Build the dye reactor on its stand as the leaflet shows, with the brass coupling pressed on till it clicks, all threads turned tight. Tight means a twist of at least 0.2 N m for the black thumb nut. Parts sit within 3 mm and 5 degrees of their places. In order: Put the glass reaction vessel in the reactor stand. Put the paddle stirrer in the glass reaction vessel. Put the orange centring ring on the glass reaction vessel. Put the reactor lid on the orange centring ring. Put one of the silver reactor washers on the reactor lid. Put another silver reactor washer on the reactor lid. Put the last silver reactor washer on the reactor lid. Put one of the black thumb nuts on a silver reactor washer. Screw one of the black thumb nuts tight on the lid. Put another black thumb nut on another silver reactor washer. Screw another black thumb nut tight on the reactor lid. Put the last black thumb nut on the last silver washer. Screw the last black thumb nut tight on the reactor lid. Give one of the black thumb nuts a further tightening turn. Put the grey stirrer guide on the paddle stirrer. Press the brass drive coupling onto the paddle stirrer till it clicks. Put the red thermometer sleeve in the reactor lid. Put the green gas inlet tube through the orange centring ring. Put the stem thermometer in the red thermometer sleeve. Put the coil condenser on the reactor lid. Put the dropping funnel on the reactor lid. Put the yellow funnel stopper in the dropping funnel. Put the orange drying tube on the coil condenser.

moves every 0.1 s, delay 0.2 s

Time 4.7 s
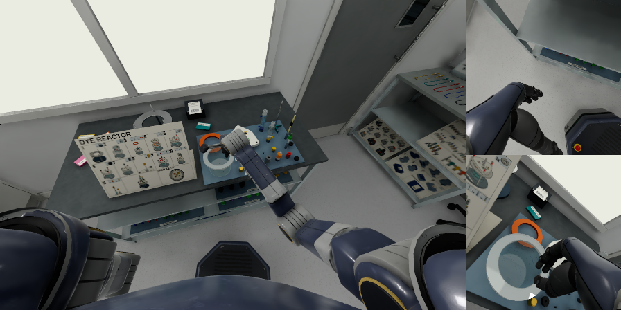C555 R487650355500600500479500598010t515534624i524559625m506560625r490540566l478539560e542627275 L366718256563576485570436469096t515512623i521394624m504394625r487393622l472396602e421631246

R491503499500498500500 L522541475494511507500
R493502499 L522540473494512508500
R494502499 L520534475495511508500
R496502499 L514524480496509507500e508502502
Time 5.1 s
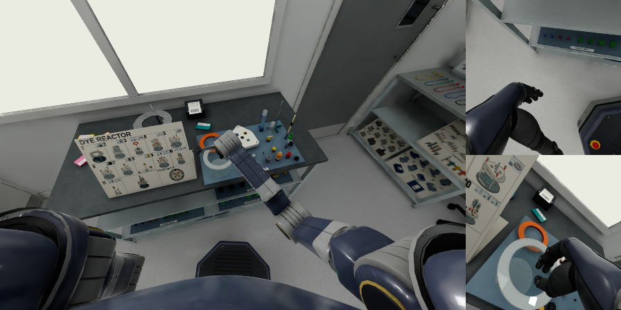C555 R482652355500600500476500597010t515534624i524559625m506560625r490540566l478539560e540626276 L374737245553579469570439464096t515512623i521394624m504394625r487393622l472396602e424632245

L508513487497506505500e506502504
R500500499 Le504501502
L501500499500501501500
R501499499
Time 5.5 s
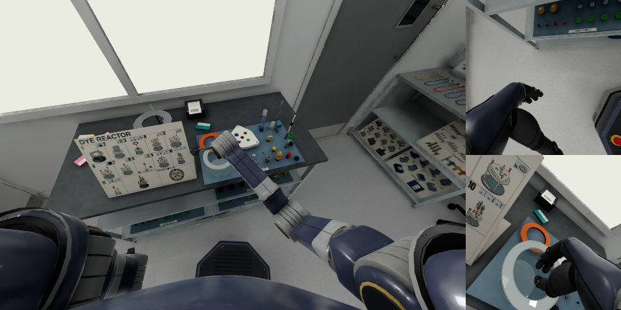C555 R480653355500600500476500597010t515534624i524559625m506560625r490540566l478539560e540626277 L379747237543581460571442459096t515512623i521394624m504394625r487393622l472396602e427633245

hold
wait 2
L500499499
R502499498 L500498498
hold
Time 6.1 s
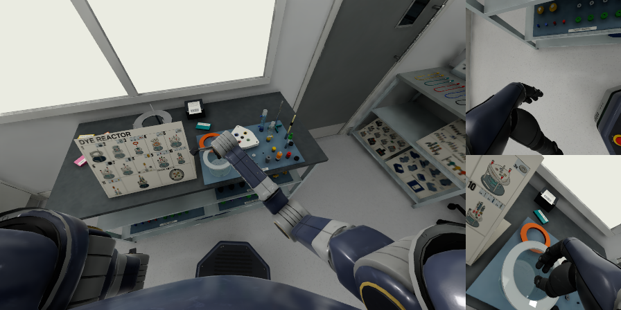C555 R480653355500600500476500597010t515534624i524559625m506560625r490540566l478539560e540626277 L379746237542581460571443459096t515512623i521394624m504394625r487393622l472396602e427633245

hold
R501500499
R500506500
R500513500
R500517499
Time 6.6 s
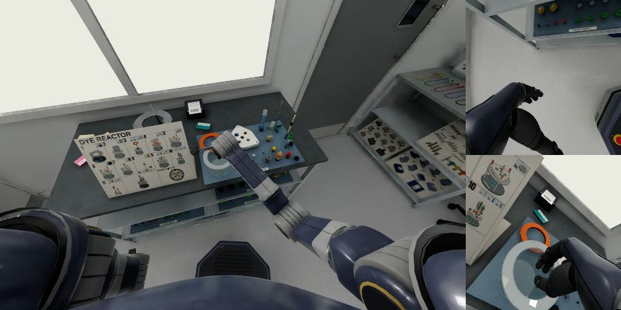C555 R480653355500600500476500597010t515534624i524559625m506560625r490540566l478539560e540626277 L379746237542581460571443459096t515512623i521394624m504394625r487393622l472396602e427633245

R500519499501499501500
R500522499
R501525499500500500500
R501520499
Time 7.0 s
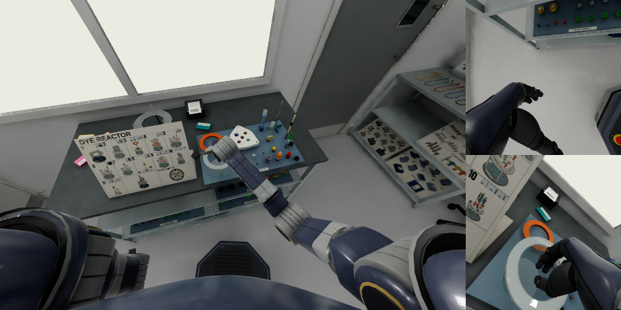C555 R480661355500600500475500597010t515534624i524559625m506560625r490540566l478539560e541627274 L379746237542581460571443459096t515512623i521394624m504394625r487393622l472396602e427633245

R501514499
R500507499
hold
hold
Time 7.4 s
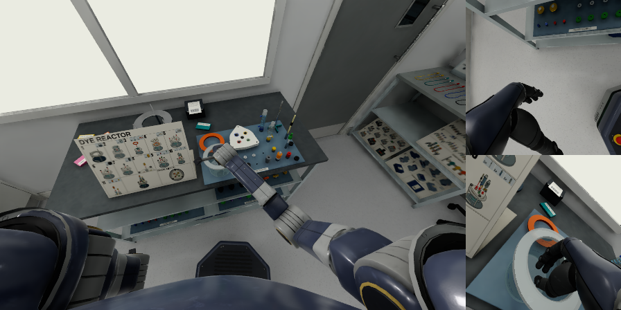C555 R480669355500600500476500597010t515534624i524559625m506560625r490540566l478539560e541628273 L379746236542581460571443459096t515512623i521394624m504394625r487393622l472396602e427633245

hold
Rt500492500i500509500m500508500
Rt500483500i500517500m500517500
Rt500476500i500524500m500524500
Rt500469499i500526500m500526500
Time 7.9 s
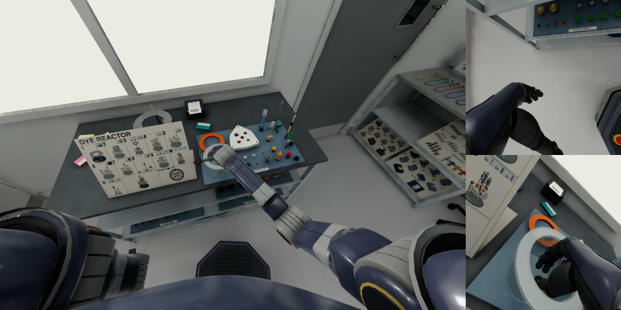C555 R480669355500600500476500597018t515530624i524564625m506564625r490540566l478539560e541628273 L379746237542581460571443459096t515512623i521394624m504394625r487393622l472396602e427633245

Rt500465497i500523500m500524500
Rt501462496m500528499
Rt502463493m499531497
Rt504461491m499533495
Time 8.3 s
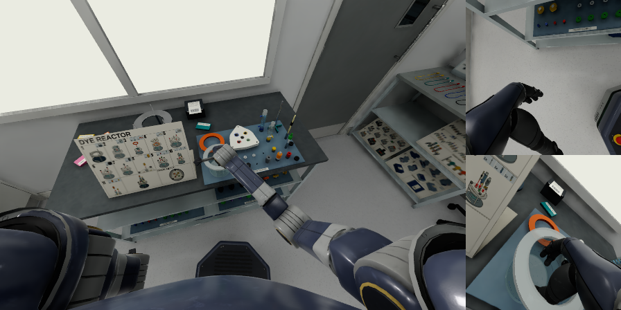C556 R480670355500600500476500597058t514514626i524595626m507578627r490540566l478539560e541627273 L379746236542581460571443459096t515512623i521394624m504394625r487393622l472396602e427633245

Rt505460489m499535492
Rt506459488m499537491
Rt507457486m498538488
Rt508457486
Rt509458487
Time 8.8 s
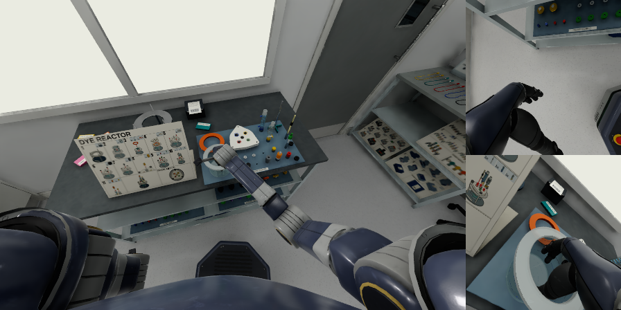C555 R480670355500600499476501597065t512510627i524598626m507584628r490540566l478539560e541627273 L379746237542581460571443459096t515512623i521394624m504394625r487393622l472396602e427633245

Rt510458487
Rt511459487
Rt512460487
Rm498538490
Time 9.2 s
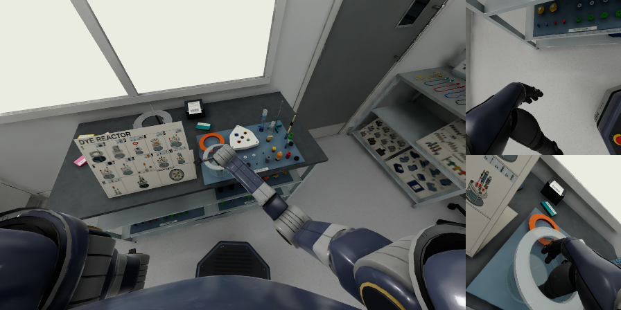C556 R480670355500600499476501597064t515511628i524598626m506583627r490540566l478539560e541628273 L379746236542581460571443459096t515512623i521394624m504394625r487393622l472396602e427633245

Rt509461488
Rt510462488m497537490
Rm497537489
Rt509461489m497536489
Rt507461489
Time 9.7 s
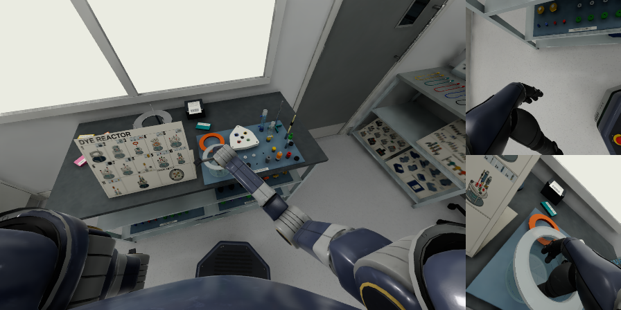C556 R480670355500600500476500597062t520514627i524598626m506584628r490540566l478539560e541628273 L379746236542581460571443459096t515512623i521394624m504394625r487393622l472396602e427633245

Rt505461490
hold
Rt503461491
Rt503462491
Rt502462492m497537490
Rt502462492m497537490
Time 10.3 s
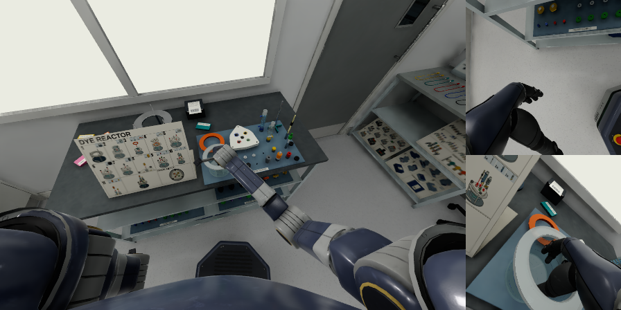C556 R480670355500600500476500597059t519517627i524598626m506583627r490540566l478539560e541628273 L379746236542581460571443459096t515512623i521394624m504394625r487393622l472396602e427633245

Rt501462492
Rt502462492
hold
Rt502461492
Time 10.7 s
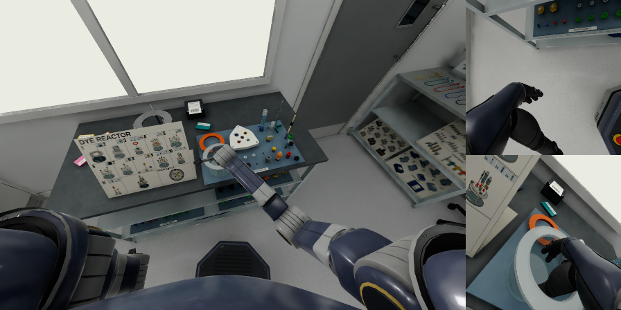C556 R480670355500600500476500597059t515519627i524598626m506587627r490540566l478539560e541628273 L379746236542581460571443459096t515512623i521394624m504394625r487393622l472396602e427633245

hold
Rt503461492
Rt503461493
Rt504462493m498533490
Rt504462493m499533490
Rt505463493
hold
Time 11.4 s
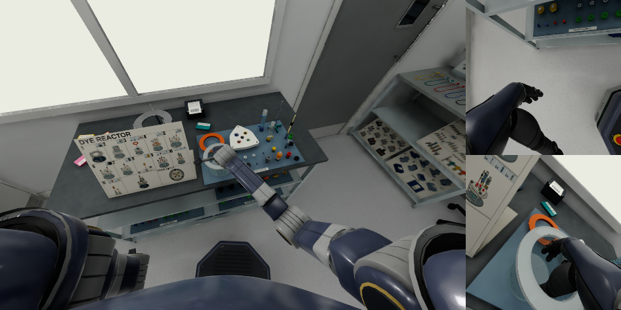C556 R480670355500600500476500597056t513523626i524598626m506590627r490540566l478539560e541628273 L379746236542581460571443459096t515512623i521394624m504394625r487393622l472396602e427633245

Rm499531490
Rt504461494
hold
hold
Rt504461495m499530490
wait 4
Rm499531490
hold
hold
hold
R501493499
R501486499
R501479499
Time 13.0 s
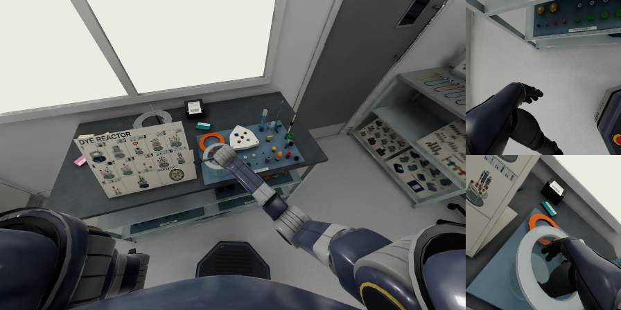C556 R480670355500600500476500597054t513524625i524598626m506589627r490540566l478539560e541628273 L379746236542581460571443459096t515512623i521394624m504394625r487393622l472396602e427633245

R501475499
R501476499
R501480499m499532490
R501486499
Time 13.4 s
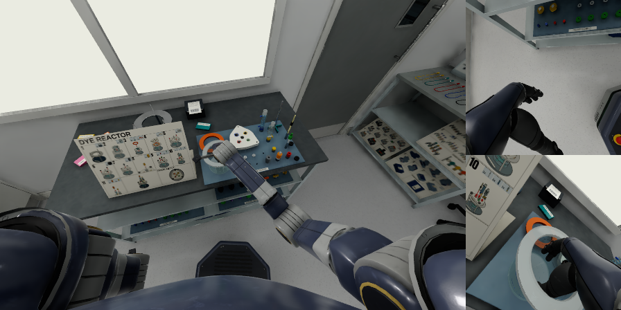C556 R480661355500600500476500597054t513524625i524598626m506589627r490540566l478539560e540627274 L379746236542581460571443459096t515512623i521394624m504394625r487393622l472396602e427633245

hold
hold
hold
hold
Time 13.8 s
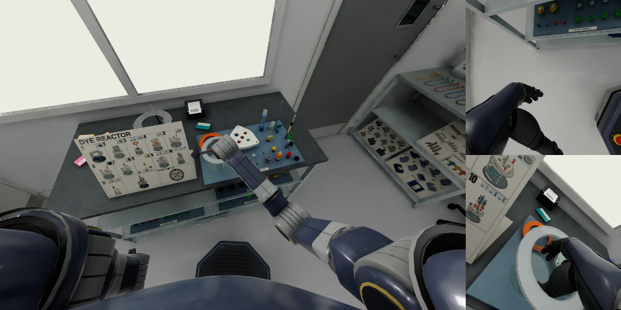C556 R480657355500600500476500597055t513524625i524598626m506590627r490540566l478539560e540626275 L379746236542581460571443459096t515512623i521394624m504394625r487393622l472396602e427633245

hold
hold
hold
hold
hold
Rm498532490
hold
hold
hold
Rm498531490
hold
Rm498530490
hold
hold
hold
Rm499530490
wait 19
Rm498531490
hold
hold
hold
hold
hold
hold
hold
hold
Rm499531490
hold
hold
hold
hold
hold
hold
hold
Rm498532490
hold
hold
hold
hold
Rm499531490
hold
Rm499530490
hold
hold
hold
hold
Rm498530490
R502494497
R505488492
R509479486
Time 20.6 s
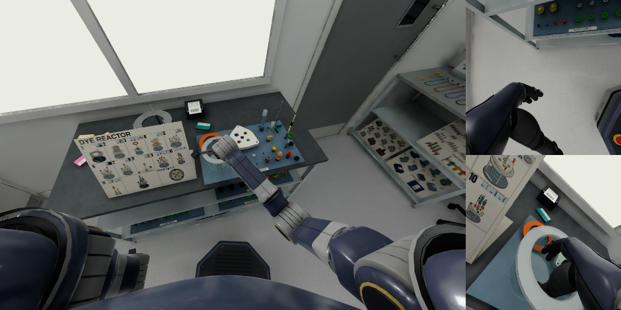C556 R480657355500600500476500597055t513524625i524598626m506590627r490540566l478539560e540626275 L379746236542581460571443459096t515512623i521394624m504394625r487393622l472396602e427633245

R513470479
R516463475
R518460472
R518460472
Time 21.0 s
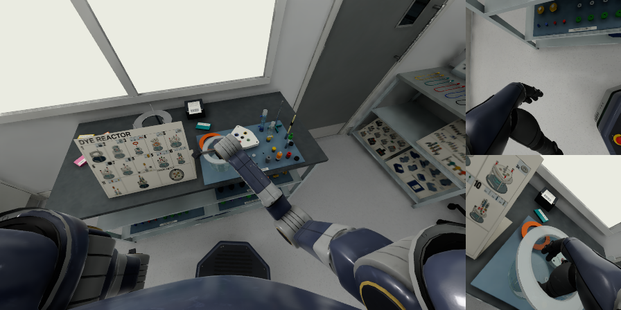C556 R485646347500600500476500597054t513524625i524598626m506589627r490540566l478539560e542628271 L379746236542581460571443459096t515512623i521394624m504394625r487393622l472396602e427633245

R516464474
R513469478
R510477484m499531490
R506485490
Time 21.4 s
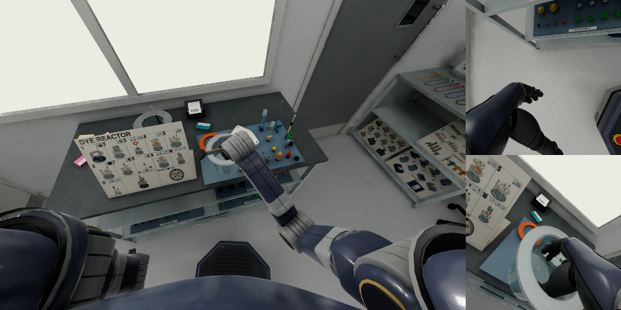C555 R491632337500600500476499597055t513524625i524598626m506589627r490540566l478539560e543629270 L379746236542581460571443459096t515512623i521394624m504394625r487393622l472396602e427633245

R503493495
hold
hold
hold
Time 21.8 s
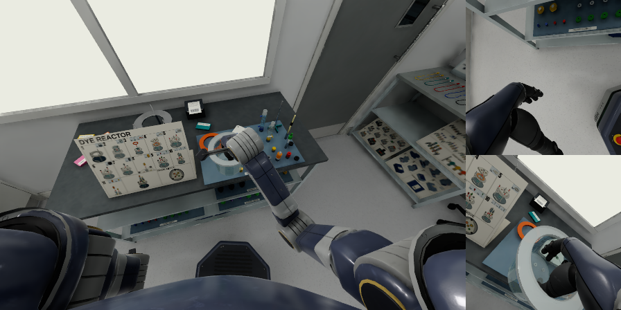C556 R493627334500600500476500597055t513524625i524598626m506589627r490540566l478539560e543629271 L379746236542581460571443459096t515512623i521394624m504394625r487393622l472396602e427633245

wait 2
Rm498532490
B500500502
B503499512
B508496530
B513494546
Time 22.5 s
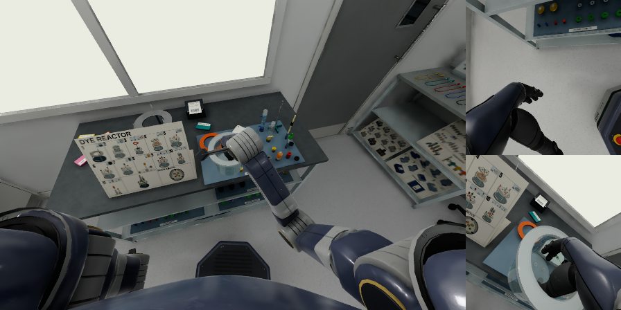C555 R492627334500600500476500597055t513524625i524598626m506590627r490540566l478539560e543629271 L379746237542581460571443459096t515512623i521394624m504394625r487393622l472396602e427633245

R502498501m499531490 B515494554
B515494553
B512495544
R500497497501500500500 B508497528
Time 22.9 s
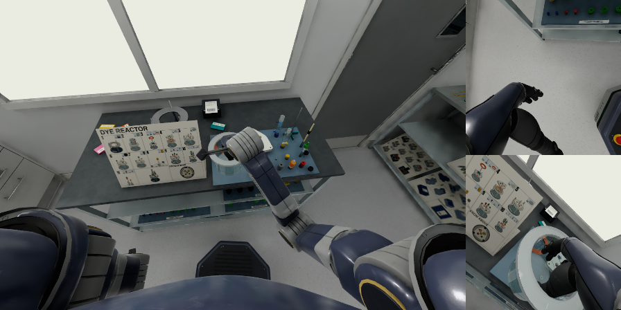C556 R492627334500600500476500597055t513524625i524598626m506591627r490540566l478539560e543629269 L379746236542581460571443459096t515512623i521394624m504394625r487393622l472396602e427633245

hold
Rm499530490 B500500501
B500500501
B500500503
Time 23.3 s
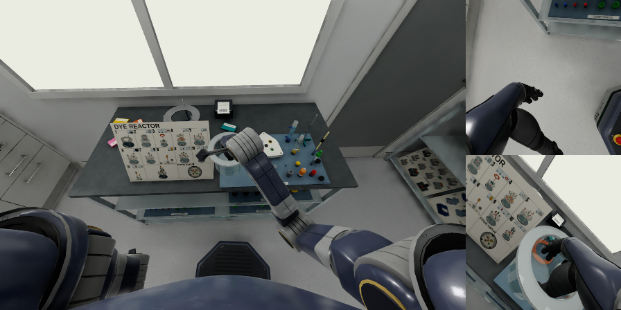C556 R493627333500600500476500597055t513524625i524598626m506591627r490540566l478539560e543629271 L379746236542581460571443459096t515512623i521394624m504394625r487393622l472396602e427633245

Rm498530490 B501500504
L501500500 B502499504
R501498499 B502499506
B502499507
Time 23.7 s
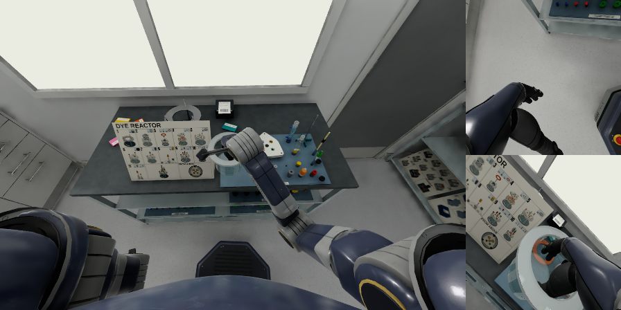C555 R493627334500600500476500597055t513524625i524598626m506590627r490540566l478539560e543629271 L379746237542581460571443459096t515512623i521394624m504394625r487393622l472396602e427633245

B502499508
B502499508
B502499509
B503499511
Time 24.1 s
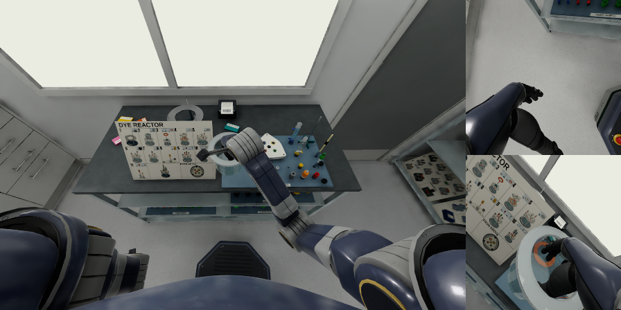C555 R493627334500600500476500597055t513524625i524598626m506590627r490540566l478539560e543629271 L379746236542581460571443459096t515512623i521394624m504394625r487393622l472396602e427633245

B503499512
B503498512
B504498512
B504498513
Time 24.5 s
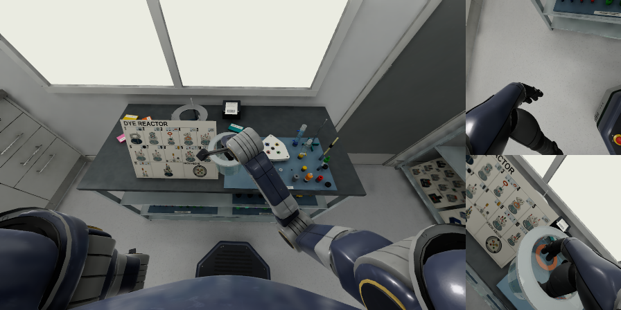C556 R493627334500600500476500597055t513524625i524598626m506590627r490540566l478539560e543629271 L379746236542581460571443459096t515512623i521394624m504394625r487393622l472396602e427633245

B504499514
B504498515
B504498516
B504498516
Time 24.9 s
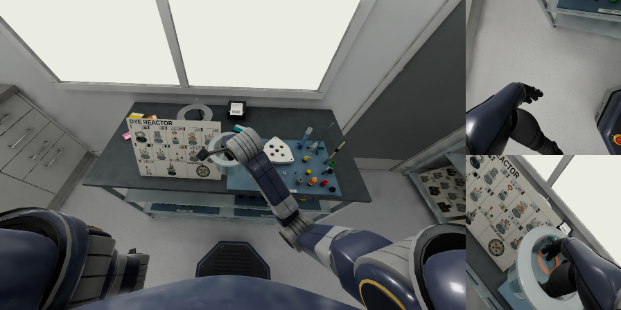C556 R493627334500600500476500597055t513524625i524598626m506590627r490540566l478539560e543629271 L379746236542581460571443459096t515512623i521394624m504394625r487393622l472396602e427633245

B504498516
B505498517
B505498517
B505498517
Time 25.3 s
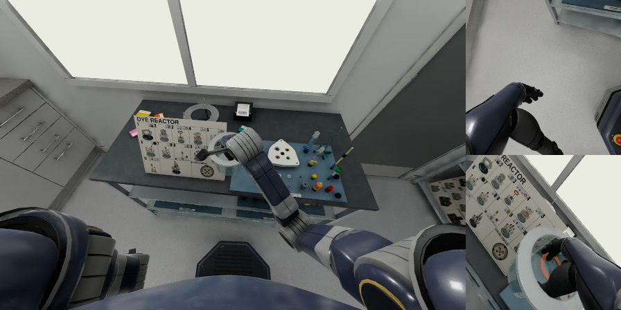C555 R493627334500600500476500597055t513524625i524598626m506590627r490540566l478539560e543629271 L379746237542581460571443459096t515512623i521394624m504394625r487393622l472396602e427633245

B504498518
B505498518
Rm499530490 B505498518
B505498518
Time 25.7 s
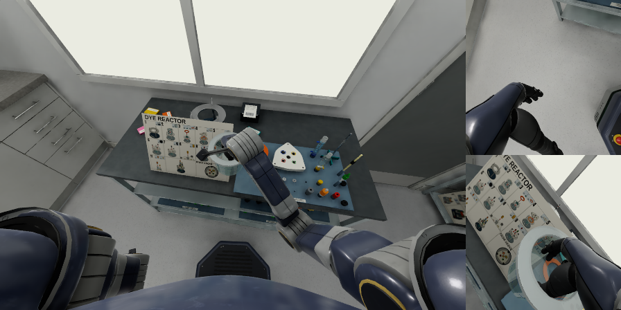C556 R493627334500600500476500597055t513524625i524598626m506590627r490540566l478539560e543629271 L379746236542581460571443459096t515512623i521394624m504394625r487393622l472396602e427633245

B504498518
B505498517
B505498517
B505498518
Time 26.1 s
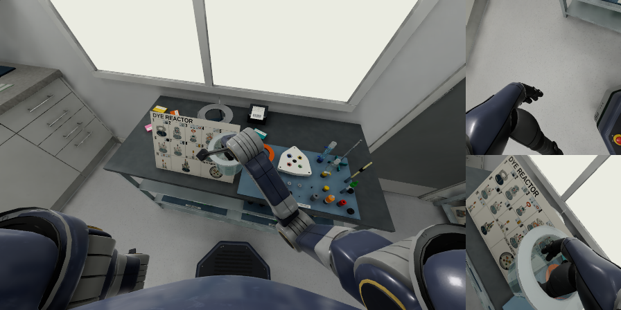C556 R493627334500600500476500597054t513524625i524598626m506589627r490540566l478539560e543629271 L379746236542581460571443459096t515512623i521394624m504394625r487393622l472396602e427633245

B504498518
Rm498531490 B504498517
B505498516
B505498516
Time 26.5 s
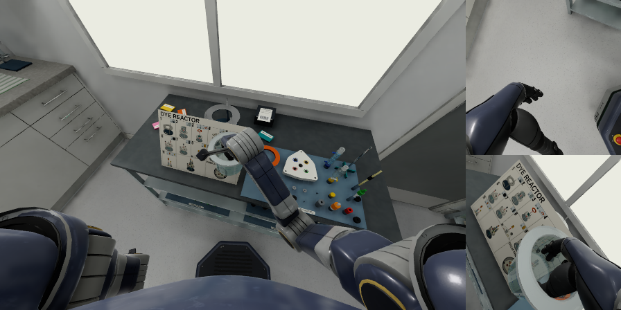C556 R493627334500600500476500597054t513524625i524598626m506589627r490540566l478539560e543629270 L379746236542581460571443459096t515512623i521394624m504394625r487393622l472396602e427633245

B504498515
Rm499532490 B504498515
B504498515
B504498514
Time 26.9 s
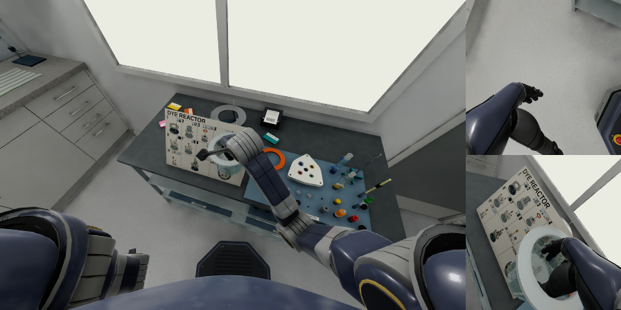C556 R493627334500600500476500597054t513524625i524598626m506589627r490540566l478539560e543629271 L379746236542581460571443459096t515512623i521394624m504394625r487393622l472396602e427633245

B503499513
B503499512
B503499511
B503498511
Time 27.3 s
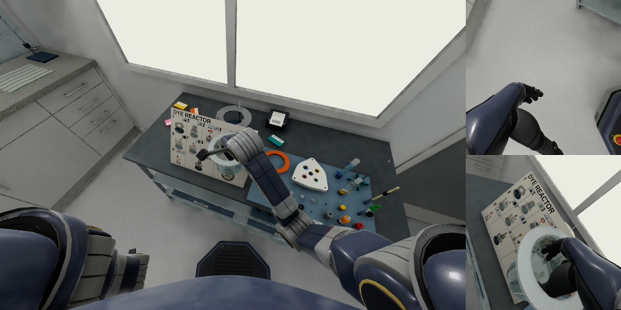C556 R493627334500600500476500597055t513524625i524598626m506590627r490540566l478539560e543629271 L379746236542581460571443459096t515512623i521394624m504394625r487393622l472396602e427633245

B503498510
B503499509
Rm498532490 B502499508
B502499507
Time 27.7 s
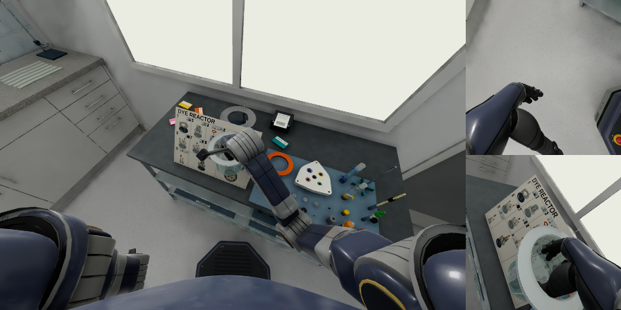C556 R493627334500600500476500597055t513524625i524598626m506590627r490540566l478539560e543629271 L379746236542581460571443459096t515512623i521394624m504394625r487393622l472396602e427633245

Rm498531490 B502499506
B501500505
B501500505
hold
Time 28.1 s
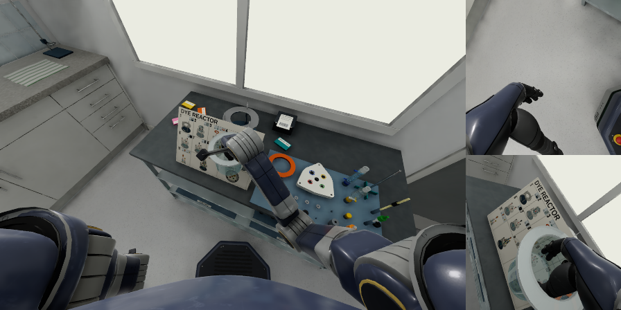C556 R493627334500600500476500597055t513524625i524598626m506591627r490540566l478539560e543629271 L379746236542581460571443459096t515512623i521394624m504394625r487393622l472396602e427633245

B500499502
Rm498530490
B501500505
B505499516
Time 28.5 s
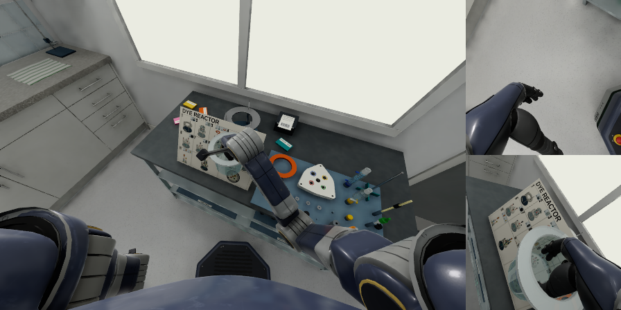C556 R493627334500600500476500597055t513524625i524598626m506591627r490540566l478539560e543629271 L379746236542581460571443459096t515512623i521394624m504394625r487393622l472396602e427633245

R500498499 B509496531
Rm499530490 B513494546
B516494558
B518493565
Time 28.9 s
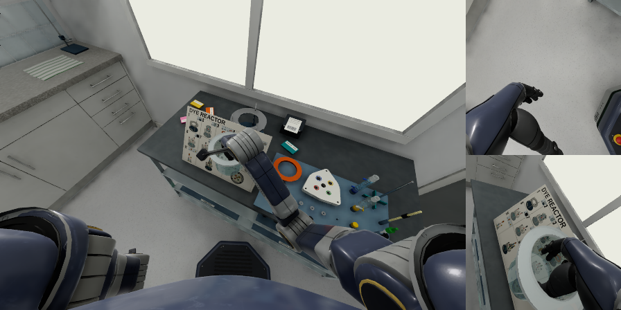C555 R493627334500600500476500597055t513524625i524598626m506590627r490540566l478539560e543629271 L379746237542581460571443459096t515512623i521394624m504394625r487393622l472396602e427633246

Rm499530490 B518493567
B518493565
B516494559
B513495549
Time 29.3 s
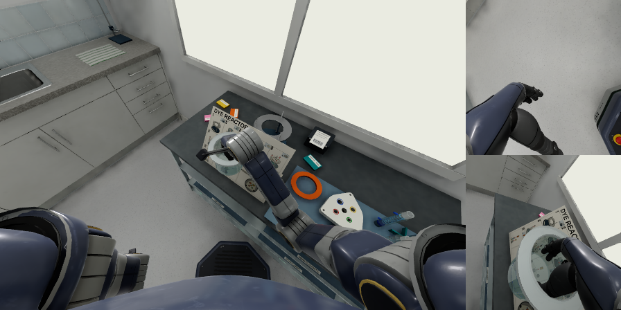C556 R492627334500600500476500597055t513524625i524598626m506590627r490540566l478539560e543629271 L379746236542581460571443459096t515512623i521394624m504394625r487393622l472396602e427633245

B509496534
B505498517
hold
hold
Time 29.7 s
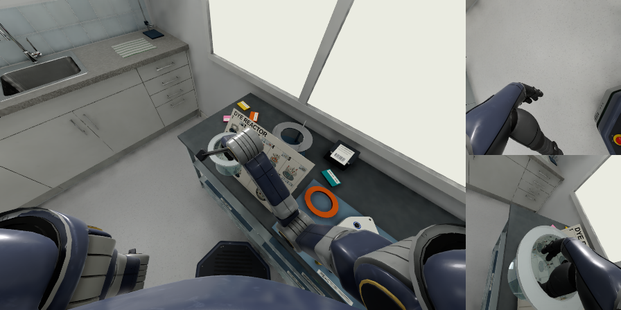C556 R492627333500600500476500597055t513524625i524598626m506590627r490540566l478539560e543629270 L379746236542581460571443459096t515512623i521394624m504394625r487393622l472396602e427633244

hold
Rm498531490
hold
hold
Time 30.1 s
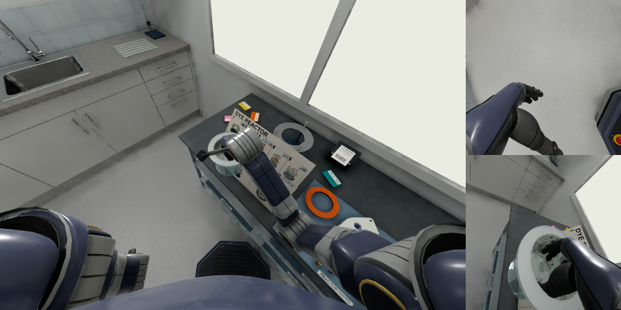C555 R493627334500600500476500597055t513524625i524598626m506590627r490540566l478539560e543629271 L379746237542581460571443459096t515512623i521394624m504394625r487393622l472396602e427633245

hold
hold
R501499498
hold
hold
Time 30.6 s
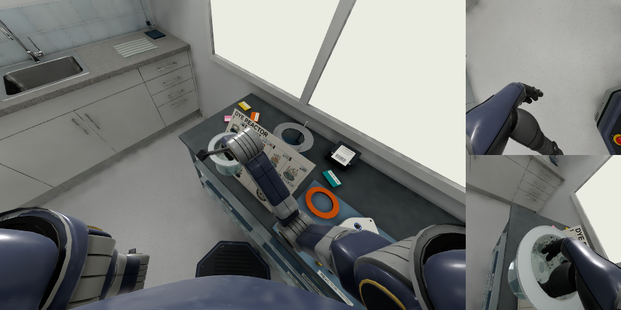C556 R493627334500600500476500597055t513524625i524598626m506590627r490540566l478539560e543629271 L379746236542581460571443459096t515512623i521394624m504394625r487393622l472396602e427633245

hold
hold
hold
Rm498532490
hold
R501498499
Rm499531490
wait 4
Rm498530490
